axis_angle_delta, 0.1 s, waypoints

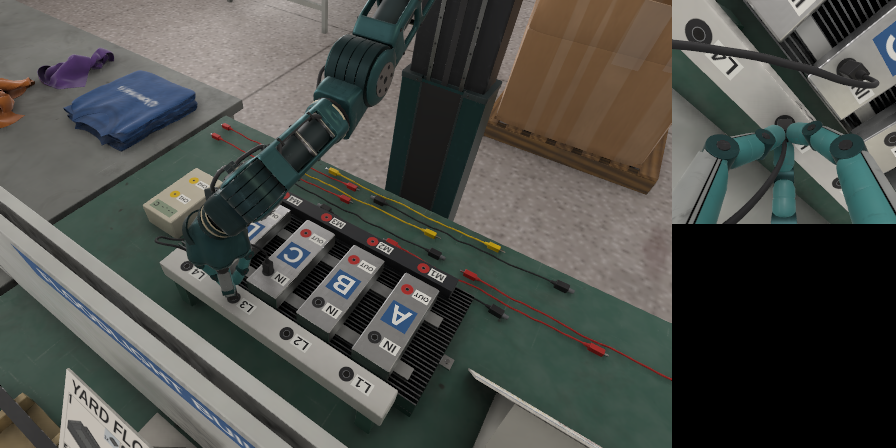R 649 -52 169, 0 -1 -100, -34 94 -1, 2, tips 0 -8 153, 10 6 154, -7 4 150. Base. Camera 890 317 769, -56 -37 -74, -57 82 3

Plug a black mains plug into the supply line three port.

position: 0.0 0.0 0.0; rotation: 0.71 0.09 -0.70 0.7; gripper: 4.2; thumb: 0.0 3.2 -2.4; index: -3.9 -2.3 -3.8; middle: 3.4 -2.0 -3.2
base: 0.0 0.0 -0.1
